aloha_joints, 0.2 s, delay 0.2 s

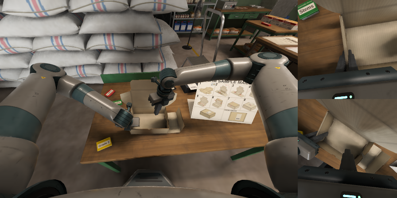R joints 90 28 -102 119 85 -72 65, 486 -45 141, -2 14 -99, 44 -88 -14, 0. L joints 85 26 -125 132 42 -76 121, 462 119 22, 34 1 -94, 3 -100 -1, 8. Torso joints 752. Base. Head 0 49. Camera 134 0 674, 66 0 -76, 0 -100 0
[1.490, 0.454, -2.184, 2.301, 0.725, -1.330, 2.113, 0.07, 1.573, 0.491, -1.773, 2.079, 1.488, -1.250, 1.130, 0.00, 0.752, 0.000, 0.000, 0.000, 0.001, 0.852]

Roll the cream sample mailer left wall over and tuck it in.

[1.488, 0.457, -2.185, 2.302, 0.719, -1.328, 2.115, 0.00, 1.526, 0.425, -1.728, 1.982, 1.470, -1.211, 1.462, 0.00, 0.752, 0.000, 0.000, 0.000, -0.001, 0.850]
